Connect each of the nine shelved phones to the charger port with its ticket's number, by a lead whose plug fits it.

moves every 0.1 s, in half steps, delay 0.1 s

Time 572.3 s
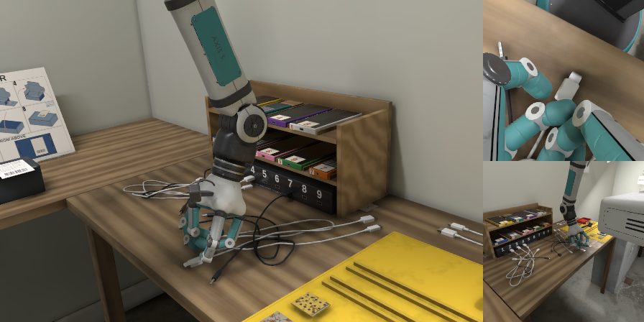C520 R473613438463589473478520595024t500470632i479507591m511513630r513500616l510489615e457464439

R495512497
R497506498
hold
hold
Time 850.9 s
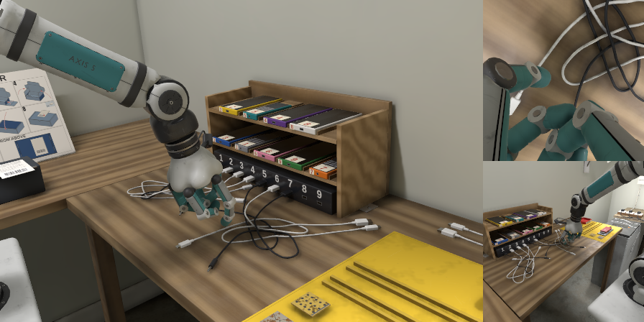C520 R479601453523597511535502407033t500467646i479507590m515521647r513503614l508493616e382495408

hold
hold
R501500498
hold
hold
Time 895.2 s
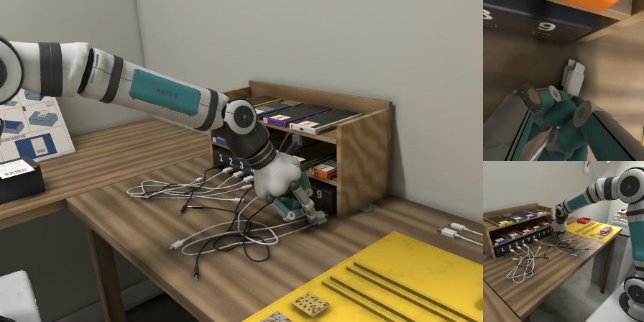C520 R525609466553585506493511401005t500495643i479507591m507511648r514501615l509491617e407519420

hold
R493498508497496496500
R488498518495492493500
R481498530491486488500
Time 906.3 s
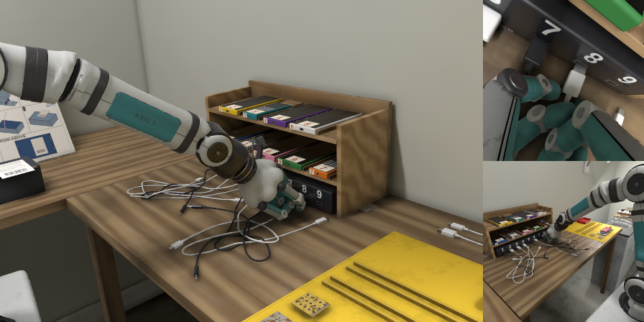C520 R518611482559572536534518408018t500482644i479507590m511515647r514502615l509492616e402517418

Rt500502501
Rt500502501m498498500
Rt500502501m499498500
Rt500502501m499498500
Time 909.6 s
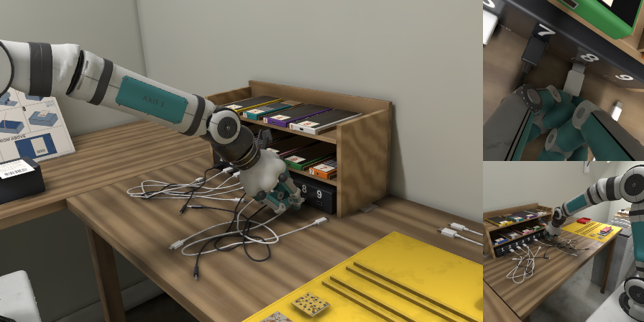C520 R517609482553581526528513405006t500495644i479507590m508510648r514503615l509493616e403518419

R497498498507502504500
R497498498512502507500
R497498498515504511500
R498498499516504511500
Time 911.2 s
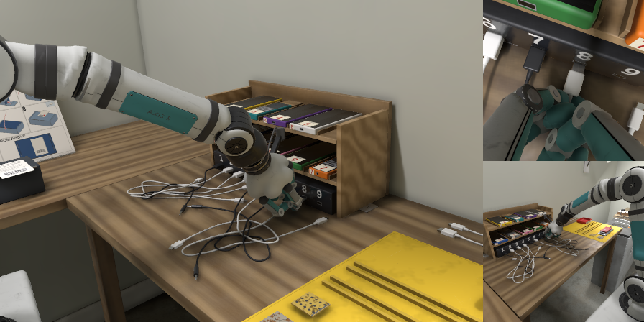C520 R517609483540580545517542411006t500495644i479507590m508510648r514503615l509493616e406519418

R500498500
R502498501
R502498501
hold
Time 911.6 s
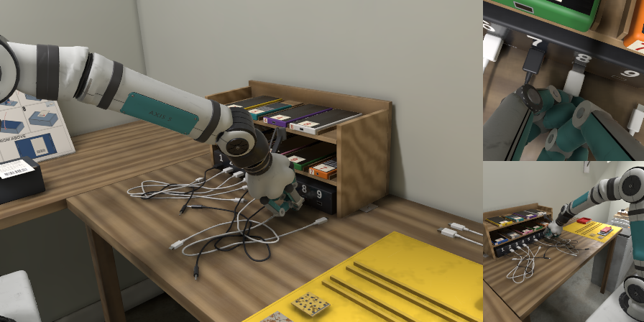C520 R517609483540580546517543411006t500495644i479507590m508511648r514503615l509493616e407519418

R503498499
R503498502t500503498
hold
Rt500503498
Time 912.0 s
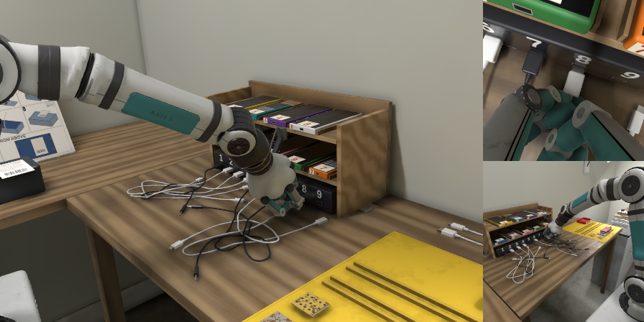C520 R518609484539580546517542411005t500495643i479507590m507511648r514503615l509493616e407519418

Rt500504498
hold
R503498499t500504497
hold
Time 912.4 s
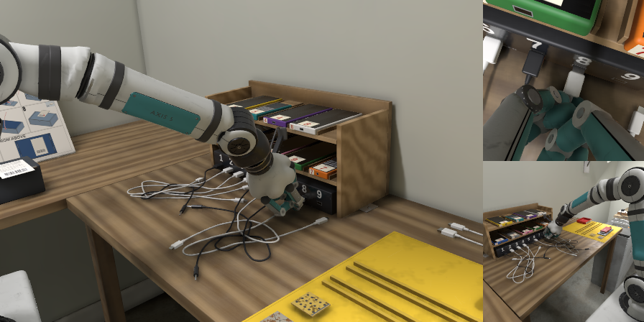C520 R518609484539580546517542411005t500496643i479507590m507511648r514503615l509493616e407519418

hold
hold
hold
R502496501497500498500
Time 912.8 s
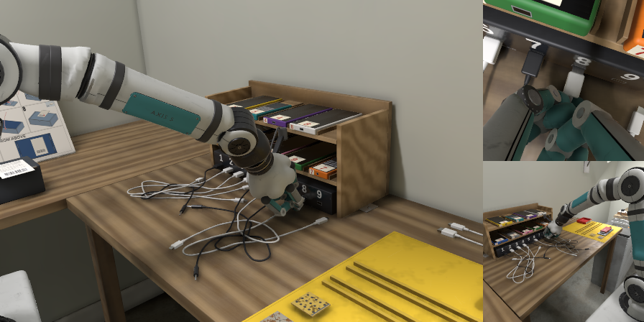C520 R518610484539580546517542411005t500496642i479507590m507511648r514503615l508493616e407519418

R501494503494500494500
R501494503493500492500
R503498502494500494500
R503500502494500494500t500497501
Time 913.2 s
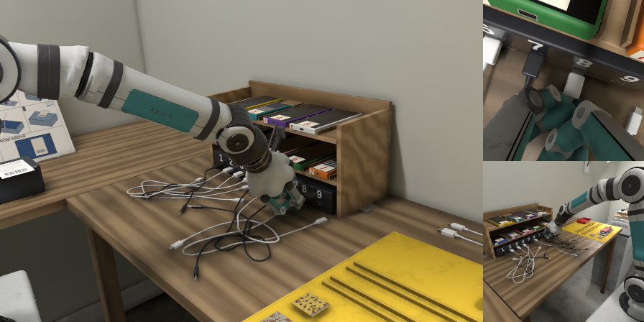C520 R518609484542580543518538410005t500497642i479507590m507512648r514503615l508493616e407519419

R503500502492500493500t500496501
R503498504492502493500
R503498504494502494500t500496501
R503496504495500493500t500498501
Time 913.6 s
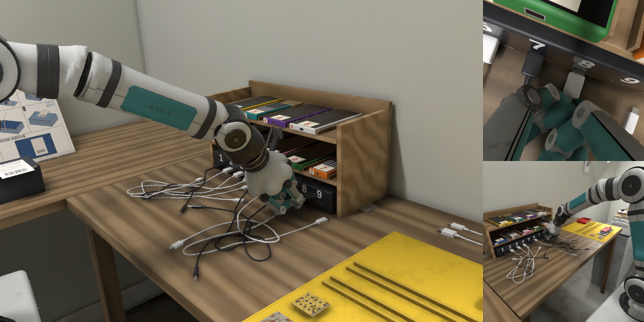C520 R518610484545581538519533407005t500495641i479507590m506511648r514503615l508493616e406519419

R503496504493500492500t500500499
R503494504492500493500
R505494503492500493500
R506496501493500492500
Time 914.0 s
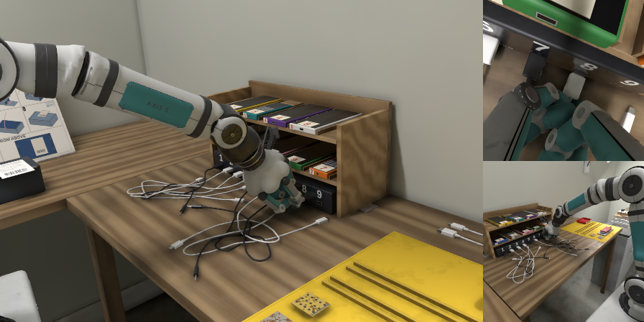C520 R518609485549581534521527406005t500495641i479507590m505511647r514503615l508493616e405519420

R505498503495500493500
R505500503494500494500
R505500503494500494500
R505498503496500495500t500506497
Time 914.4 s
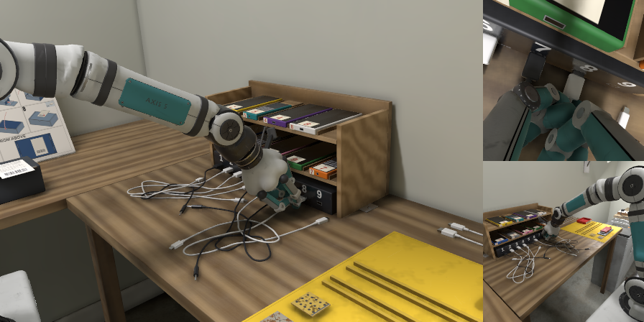C520 R518609485552580529522521405005t500495640i479507590m505512648r514503615l508493616e405518420

hold
R503496502
Rt500505498
Rt500505499
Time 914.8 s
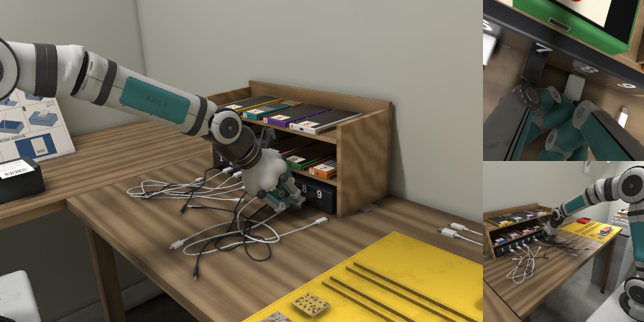C520 R518610485553580528522518404004t500497640i479507590m505513648r514503615l509493616e404519421

Rt500505498
hold
Rt500499500r498493494l503506494
R503498502497500496500t500496501
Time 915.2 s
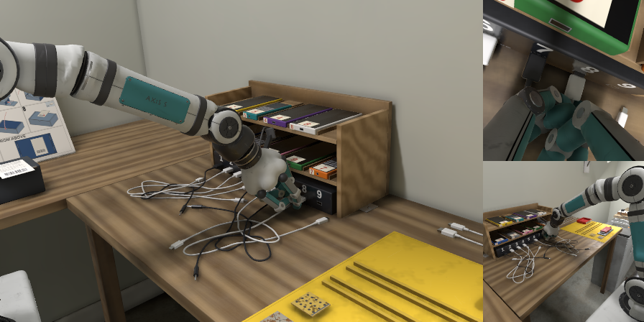C520 R518609485553580528522518404004t500498640i479507590m506514648r514503615l508493617e404518421

R505496503494500494500t500494502
R505496503492498493500t500494502
R505498503493498492500t500496501
R507500504493500492500t500499500
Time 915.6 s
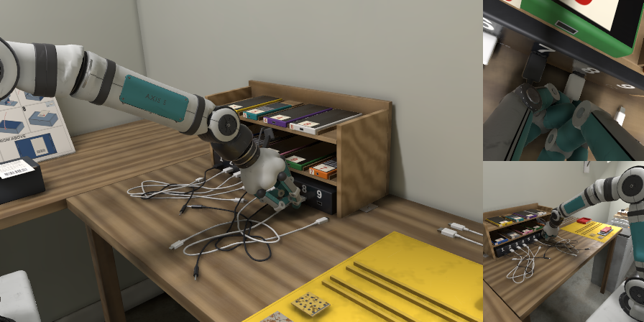C520 R518609485555580524523514404005t500495640i479507590m505512648r514503615l508493616e404519421

R506500506493500492500
R506500506493500492500
R504500505492500493500
R504498505492500493500
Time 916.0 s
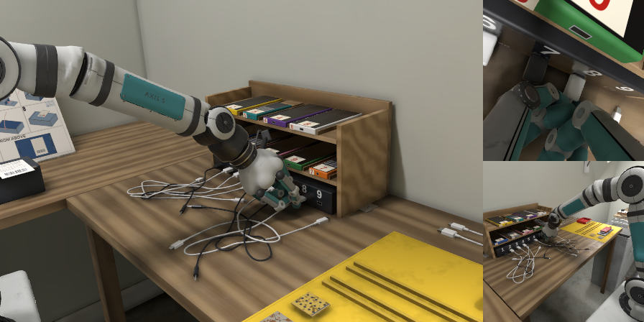C520 R519610486560578520523507403005t500495639i479507590m504512647r514503615l508493616e404519422

R503496506493500492500
R504496505493500492500
R505496503492500493500
R507498504492498493500
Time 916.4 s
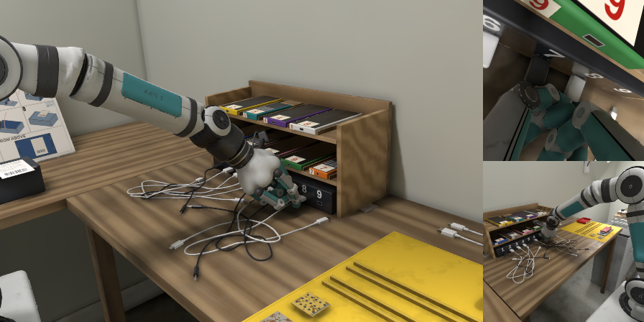C520 R519610486564575515523499403005t500496639i479507590m503513647r514503615l508493617e404519424

R507498504492498493500
R506500506496500495500t500504500
Rt500507499
R505500503t500505501
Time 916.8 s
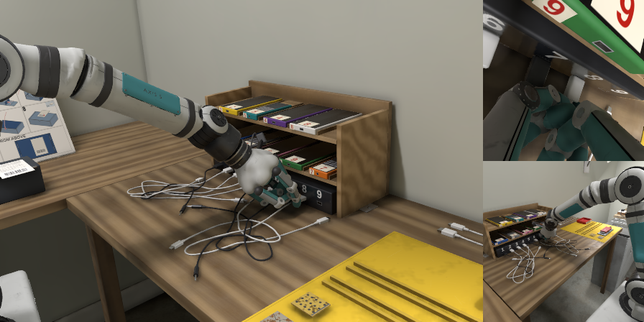C520 R519610486566574511523494403004t500498639i479507590m503514648r514503615l508493616e404519424

Rt500505500l503506493
Rt500504501l503506493
Rt500502501l503506493
Rt500500501r499496496l502504496
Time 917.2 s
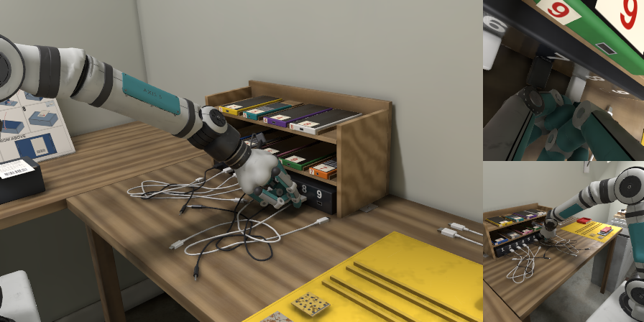C520 R519610486566574511523494403004t500500641i479507590m504515648r513504614l508495616e404519424

R504498500503500502500t500497501
R504498497509500505500t500496502
R500498496510498506500t500496501l502504496
R498496495510498506500t500496501
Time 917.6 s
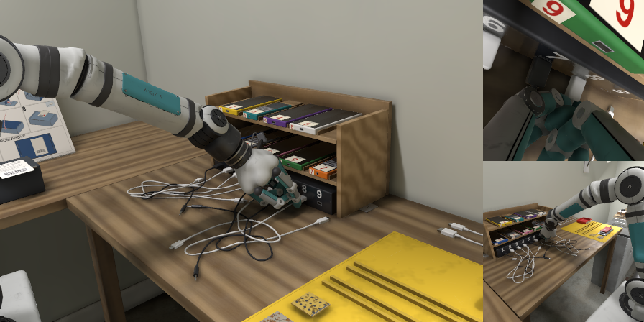C520 R519610486565575513523497403004t500499641i479507590m505514648r514505614l508495617e404519424

R496496495510500508500t500496501l502504496
R496496495508500507500
R497498496505500503500t500502500
hold
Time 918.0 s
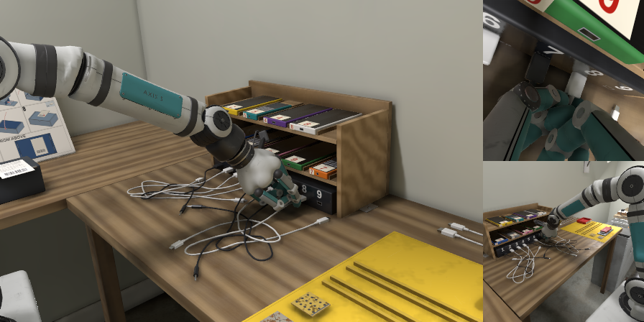C520 R518610485561577519523505403007t500494643i479507590m507511648r514505614l507495617e403518422

hold
Rt500502499
Rt500504498
Rt500505497
Rt500496501m501502500
Rt500496501m502502500
Rt500496501
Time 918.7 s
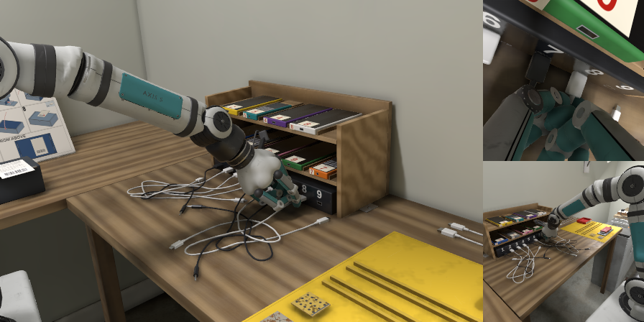C520 R518610486561577519523506403006t500496643i479507590m508512648r514505614l507495617e403518422

Rt500496501m502501500
Rt500496501m502502500
Rt500496501
Rt500496501m501502500
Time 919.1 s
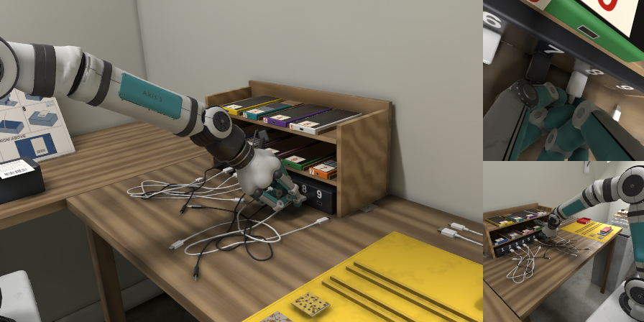C520 R518610486561577519523506403012t500490644i479507590m510514648r514505614l507495617e403518422

Rt500496501m501502500
Rt500496501m502502500
Rt500496501
Rt500496501m502502500
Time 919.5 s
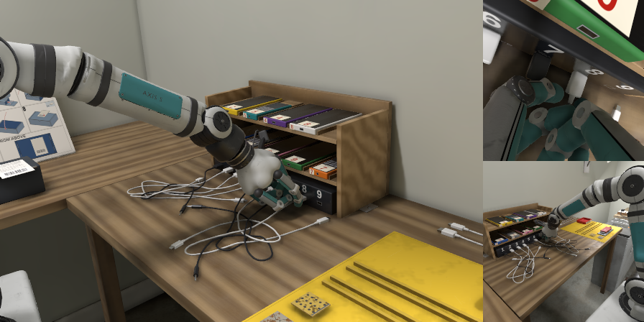C520 R518610485561577519523506403016t500486645i479507590m511516648r514505614l507495617e403518422

Rt500496501
Rt500496501m501502500
R496492495502496505500t500482500m503504499r497485488l508510484
R491480491502488513500t500482500
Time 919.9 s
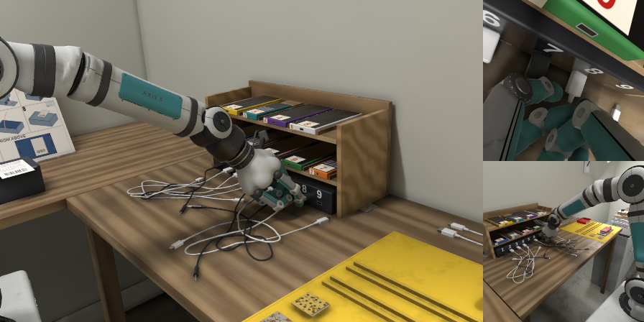C520 R518609485559578520524506403021t500481645i479507590m513518648r514504614l508495617e403518421

R489470487502482517500t500482499l508510484
R487468486500480521500t500483498i501500503r497485488l508510484
R490474490500482516500t500496498r497485487
Rt500503501
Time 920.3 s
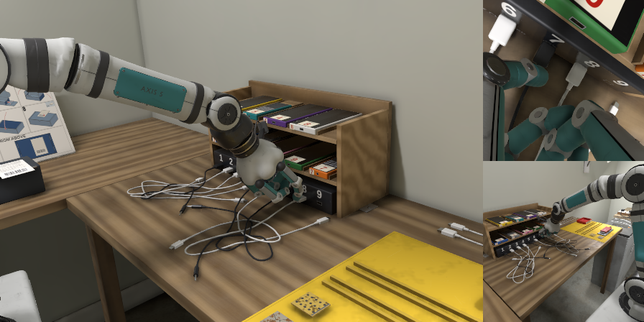C520 R515604483547584527535510407037t500461643i479506590m515521647r514503614l508495616e402518419

hold
Rt500504503
R499498497t500501502
R491492491498500503500
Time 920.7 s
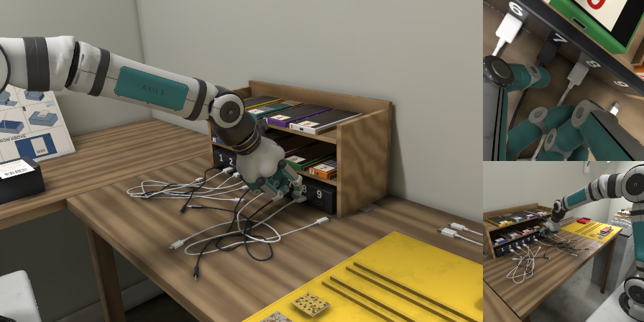C520 R515604483545585528537511408033t500466646i479506590m515521647r514503614l508495616e402518419

R478480481493502508500
R466470474490498513500
R457464474489490516500
R459470479489482515500
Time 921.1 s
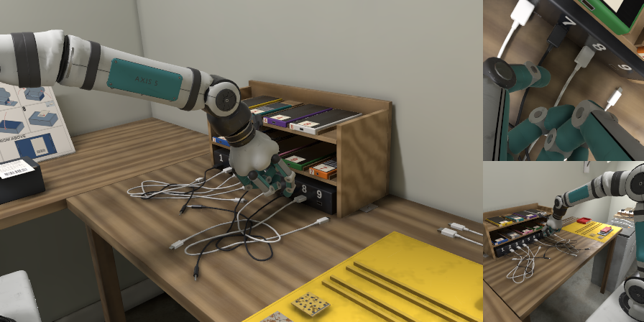C520 R508598478536590523539508408034t500466646i479506590m515521647r514503614l508495616e398516417

R467478493494474510500
R472486505498468508500
R474486506496466507500
R474486506496466507500
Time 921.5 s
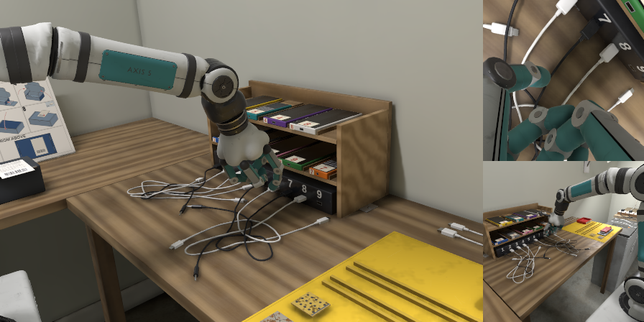C520 R501595479525593527558508419034t500466646i479506590m515521647r514503614l508495616e397516415

R474488506497466505500
R474488506497466505500
R474486506496466507500
R474486506496466507500
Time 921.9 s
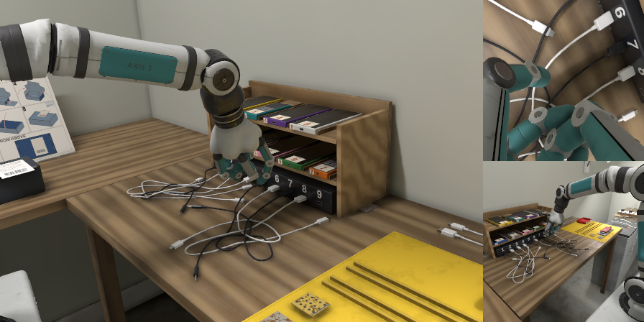C520 R495592480513595529577508437034t500466646i479506590m515521647r514503614l508495616e397516416

R474488506497466505500
R476488505495470504500
R482490504496476503500
R487494502499486502500
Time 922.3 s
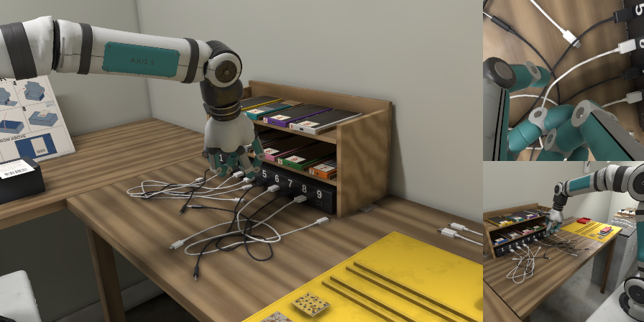C520 R490590482505596528588509453034t500466646i479506590m515521647r514503614l508495616e398516416

R494496499499494502500
hold
hold
hold
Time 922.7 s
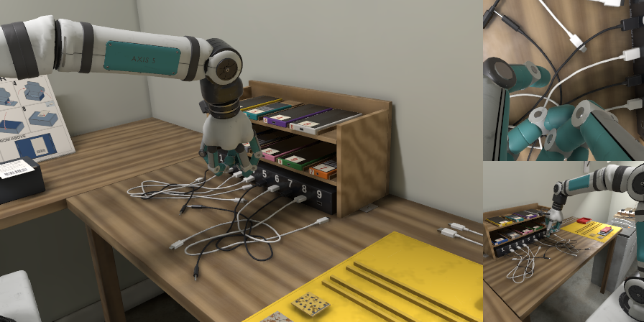C520 R489590482502596527590510458034t500466646i479506590m515521647r514503614l508495616e399516417

B501495500
B502486500
B504476500
B505467500
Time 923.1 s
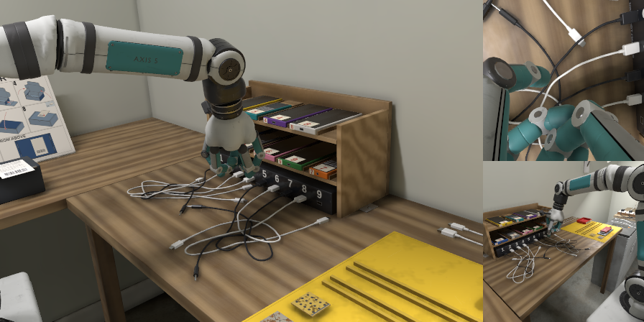C520 R491590479503596527590509458034t500466646i479506590m515521647r514503614l508495616e400516415

B506459499
B507452499
B508446500
B509440500
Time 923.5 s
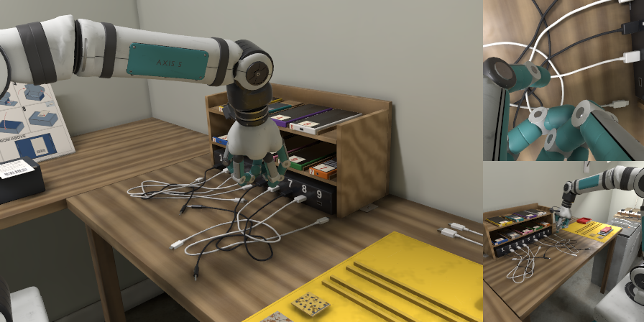C520 R504590464503596527590510457034t500466646i479506590m515521647r514503614l508495616e411516401

B510436499
B510435499
B510434499
B510434500
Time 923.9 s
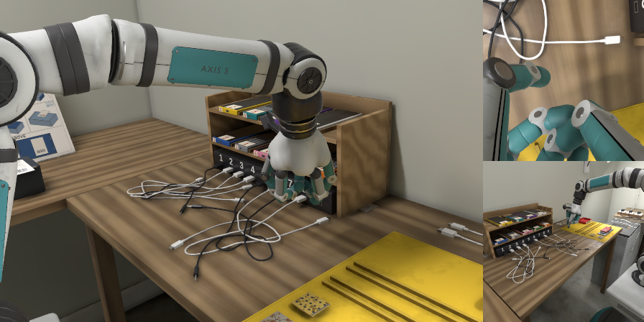C520 R524590439503596527590510457034t500466646i479506590m515521647r514503614l508495616e434516373

B510436500
B509440499
B508445499
B507451500
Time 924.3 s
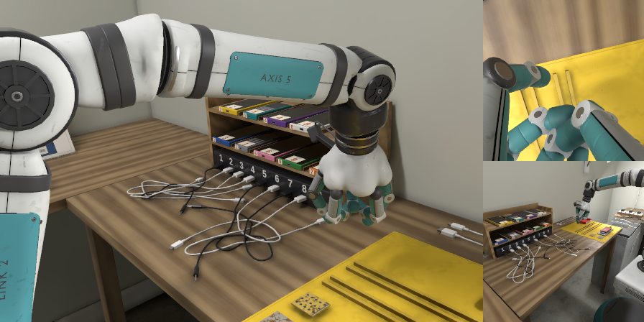C520 R540590419503596527590510457034t500466646i479506590m515521647r514503614l508495616e447516357

B507457500
B506465499
B504474499
B502484500
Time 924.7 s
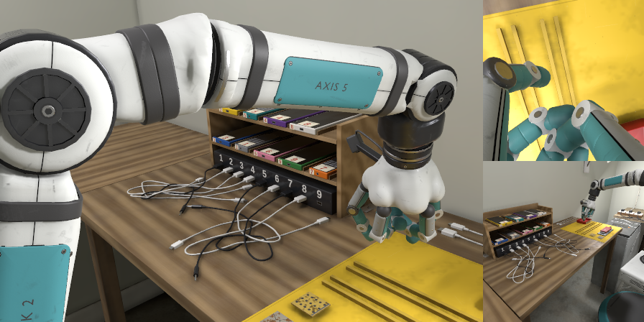C520 R551590405503596527590510457034t500466646i479506590m515521647r514503614l508495616e459516342

hold
hold
hold
hold
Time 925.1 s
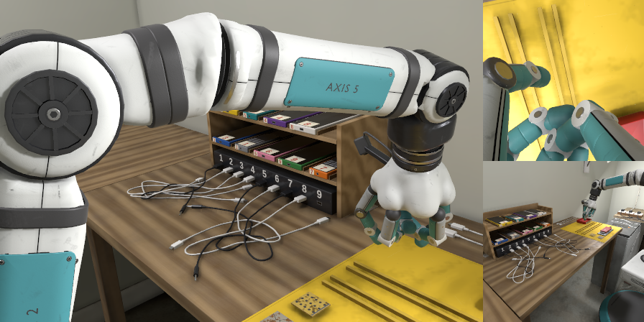C520 R552590403503596527590510457034t500466646i479506590m515521647r514503614l508495616e462516338

hold
hold
hold
Rt500510500m495493500
Rt500514503m494492500
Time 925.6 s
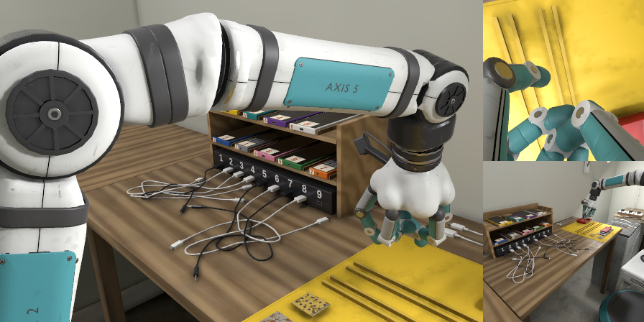C520 R553590403503596527590510457033t500466646i479506590m515521647r514503614l508495616e462516338

Rt500515502m494492500
Rt500516499m494491499
Rm495493499
hold
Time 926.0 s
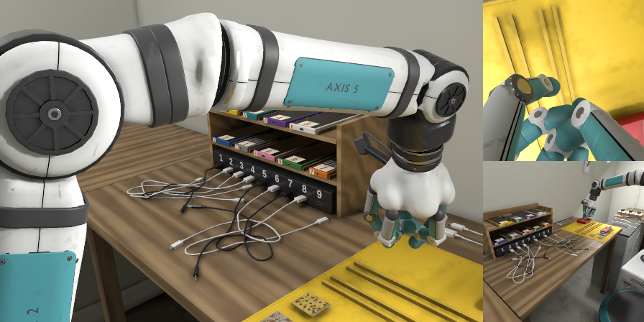C520 R553590403503596527590510457013t500486648i479506590m508511647r514503614l508495616e462516338

Rt500503499
hold
hold
R511502513503506499500t500501500
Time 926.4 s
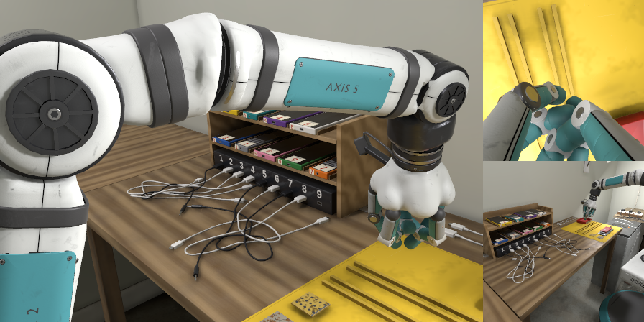C520 R553590403503596527590510457007t500490646i479506590m506508647r514503614l508495616e462516338

R526508528504514497500
R541516546505522496500
R552518559508526493500
R555520565508528493500
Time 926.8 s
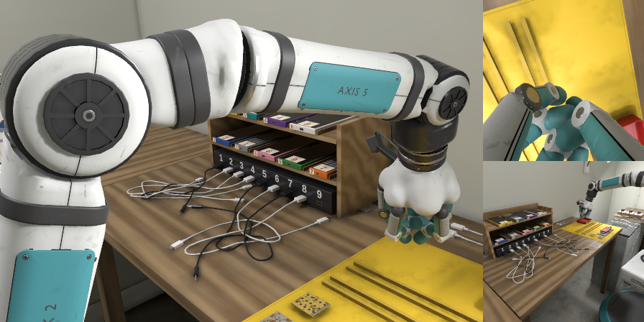C520 R561593413510595530583509444006t500491646i479506590m506508647r514503614l508495616e468519343

R555518565508530493500
R556518563509530491500
R556518563508530490500
R555520565508528490500
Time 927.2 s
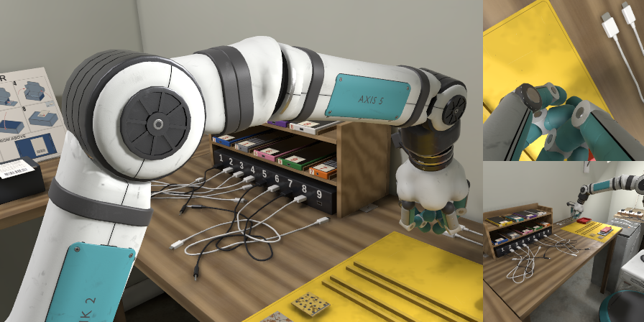C520 R572597426520593532570509430006t500491646i479506590m506508647r514503614l508495616e475522349

R554520564508528490500
R545514550505524491500
R531508535504516493500
R515502518503508495500
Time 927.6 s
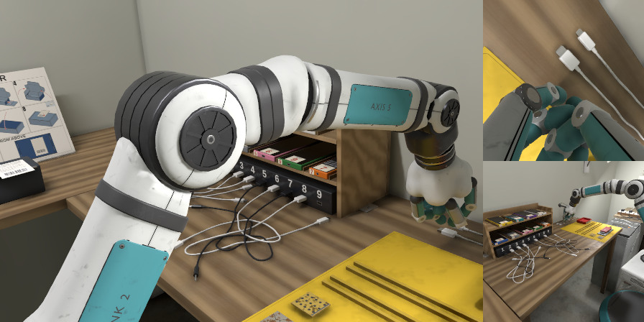C520 R583601439531590530557508418006t500491646i479506590m506508647r514503614l508495616e483529358

hold
hold
hold
hold
hold
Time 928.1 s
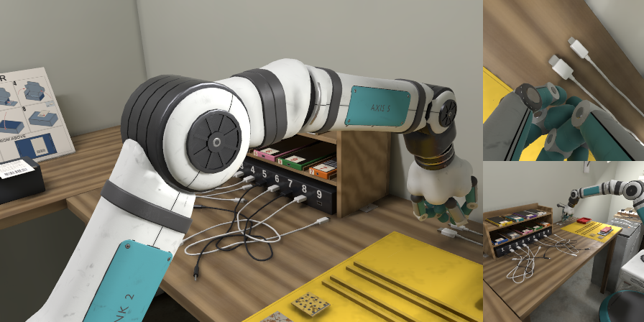C520 R585602441533590530555508417006t500491646i479506590m506508647r514503614l508495616e484530360

R512504500498504503500
R527510501495506504500
R541518505492510507500
R547520506491512509500
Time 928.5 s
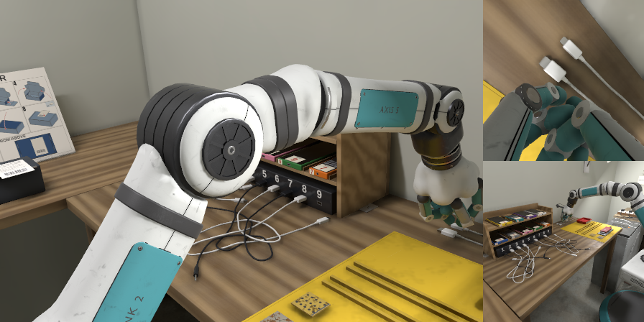C520 R589604441531591527552507415006t500491646i479506590m506508647r514503614l508495616e487533362

R543522505493510508500
R530520503495508504500
R514516499
R502514497500502500500
